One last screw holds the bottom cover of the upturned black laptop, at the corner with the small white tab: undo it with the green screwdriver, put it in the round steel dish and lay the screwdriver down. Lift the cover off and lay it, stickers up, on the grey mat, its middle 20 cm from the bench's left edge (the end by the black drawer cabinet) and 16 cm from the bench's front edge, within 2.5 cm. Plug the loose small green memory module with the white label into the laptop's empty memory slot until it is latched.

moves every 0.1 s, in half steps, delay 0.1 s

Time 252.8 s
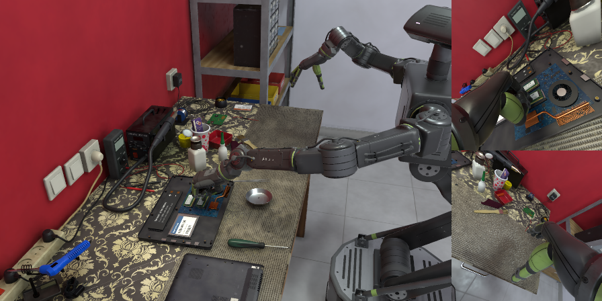C530 R576658646501600499404501528096t515488623i521606624m504606625r487607622l472604602e645645691 L474704528484599504596517477000t521456580i518455624m506456574r490460566l477461560e567639480

L491494495
L493500495e495496509
L498502498
L500502498
L502504498
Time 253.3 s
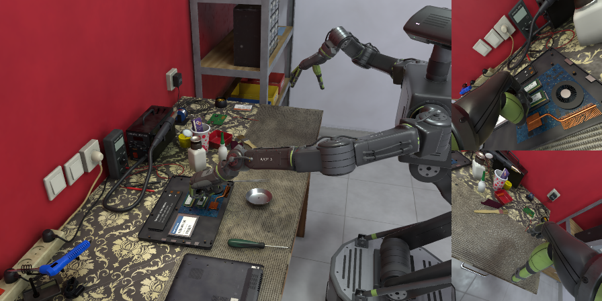C530 R576658646501600499404501528096t515488623i521606624m504606625r487607622l472604602e645645691 L473705527483598504596517477000t521456580i518455623m506456574r490460566l477461560e566639481

L504504501i499495502
L504504502
L506506503i499497501
L505506505i499496501
L506506503
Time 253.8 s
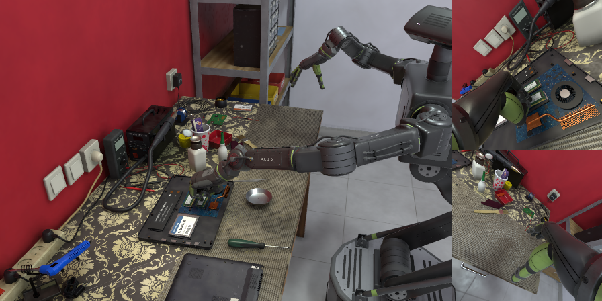C530 R576658646501600499404501528096t515488623i521606624m504606625r487607622l472604602e645645691 L473705528483598504596518477000t521456580i517453624m506456574r490460566l477461560e567639481

L508506503
L508506501i499496501
L508506501i499495502
L508506499
L508506499i500497501
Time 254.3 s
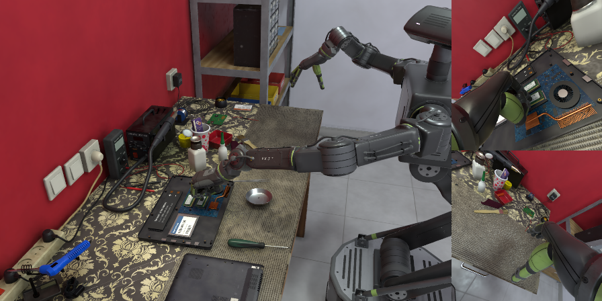C530 R576658646501600499404501528096t515488623i521606624m504606625r487607622l472604602e645645691 L474704528483598504596518477000t521456580i517449625m506456574r490460566l477461560e567639480

hold
Li500499500
Li500501500
hold
hold
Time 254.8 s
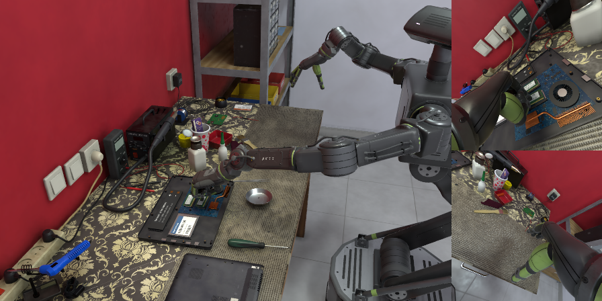C530 R576658646501600499404501528096t515488623i521606624m504606625r487607622l472604602e645645691 L474704528483598504596518477000t521456580i517450625m506456574r490460566l477461560e567639480

L506506501i500501499
L508506503
Li501504499
L508506503i500504499
hold
L506504501i501504499
